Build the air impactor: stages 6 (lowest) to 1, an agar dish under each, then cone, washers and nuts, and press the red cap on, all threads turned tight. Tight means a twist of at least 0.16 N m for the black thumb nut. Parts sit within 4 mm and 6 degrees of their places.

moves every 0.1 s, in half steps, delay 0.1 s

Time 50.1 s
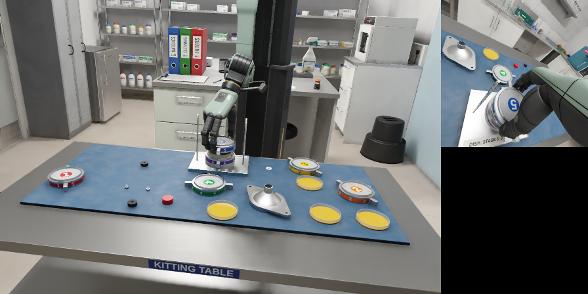C523 R505603509500600500441500420093t519501649i531612650m509612650r486552567e527565620

hold
R500508498
R500518498
R500522500
R500518502
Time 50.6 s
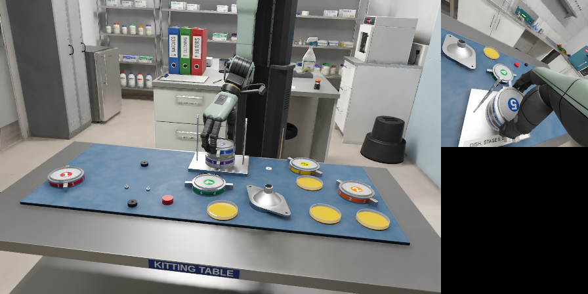C523 R505606509500600500441500420093t519501649i531612650m509612650r486552567e527565620

R500514500
R500512500
R500508500
hold
hold
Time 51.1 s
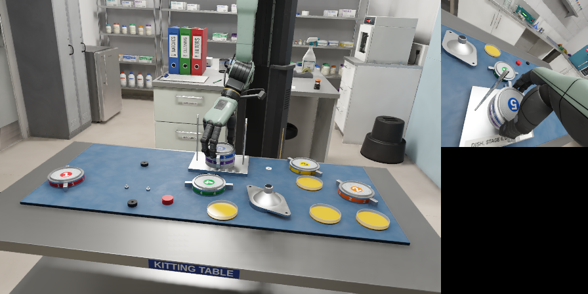C523 R505609509500600500441500420093t519501649i531612650m509612650r486552567e527565621

R500498500t501518501i499490501m500491500
Rt500506501i500497501m500497500
R500496500t500499500i500501500m500501500
R500494500
R500484500i500501500m500501500
R500470500t500499500i500501500m500501500
R500448500500502500500t500497500i500503500m500503500
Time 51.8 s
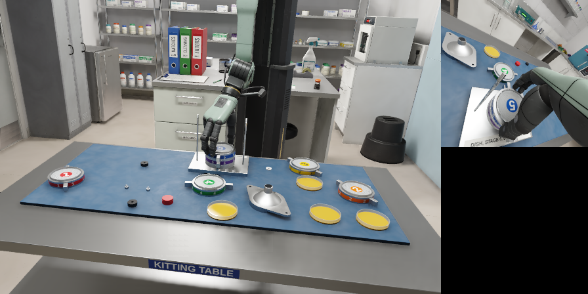C523 R505606509500600500441500420096t519499649i531614650m509614650r486552567e527565621

R502426500500504500500t500495500i500505500m500505500r500498505
R507410496502506500500i500504500r500498506
R515404494502508500500r500499506
R532404488500510500500r500499507
R547414482502510500500r500499506
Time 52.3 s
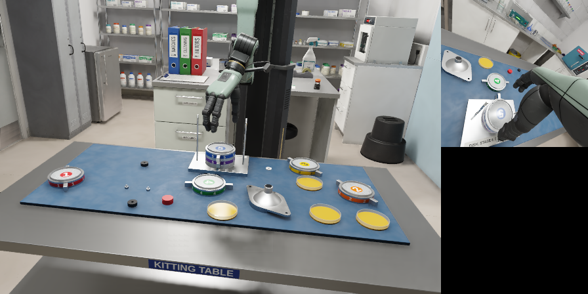C523 R507584508500600499436499423106t519494649i531619650m509619650r486550573e526565613

R567438473502510500500r500499505
R584466466502512500500
R592496464502512500500
R594518464502512500500
R591534467500512500500
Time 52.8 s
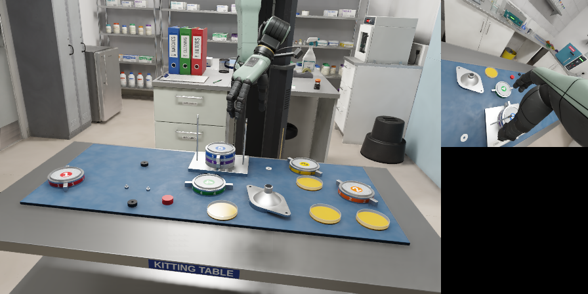C523 R528574500499600500428500431106t519494649i531619650m509619650r486549579e530564596

R587544468500512498500
R584550466500512498500
R582550467500512498500
R583550469500510498500
R583552469500510498500
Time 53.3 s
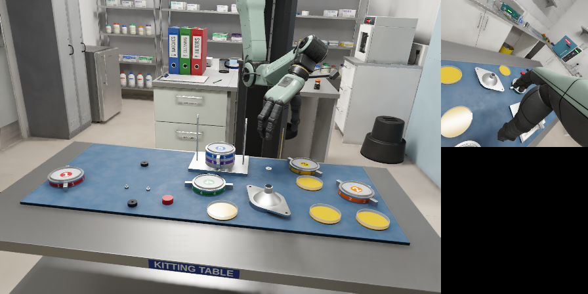C523 R552587491499600500420500440106t519494649i531619650m509619650r486549579e539561586

R583552469500510498500
R579552470500510498500
R566560475500508498500
R547566482500506498500
R525556492500504498500
